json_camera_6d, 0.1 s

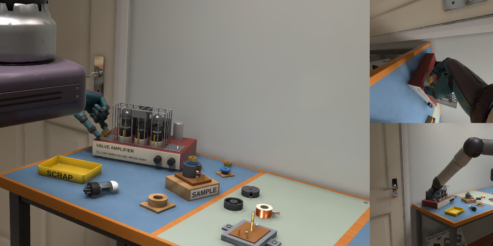R -228 22 1431, 56 83 2, 30 -23 93, 20, tips 15 23 124, 15 71 126, 6 45 71, -10 40 63, -21 39 58. Camera 473, 7 -96 -26
{"arm": {"position": [-0.228, 0.022, 1.431], "rotation": [-0.772, 0.514, 0.374, 0.300, -0.225, 0.927], "gripper": 0.020, "thumb": [0.015, 0.023, 0.124], "index": [0.015, 0.071, 0.126], "middle": [0.006, 0.045, 0.071], "ring": [-0.010, 0.040, 0.063], "little": [-0.021, 0.039, 0.058]}}

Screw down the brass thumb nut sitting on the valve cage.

{"arm": {"position": [-0.216, 0.025, 1.420], "rotation": [-0.772, 0.514, 0.375, 0.301, -0.224, 0.927], "gripper": 0.020, "thumb": [0.015, 0.023, 0.124], "index": [0.015, 0.071, 0.126], "middle": [0.006, 0.045, 0.073], "ring": [-0.010, 0.040, 0.065], "little": [-0.021, 0.039, 0.059]}}
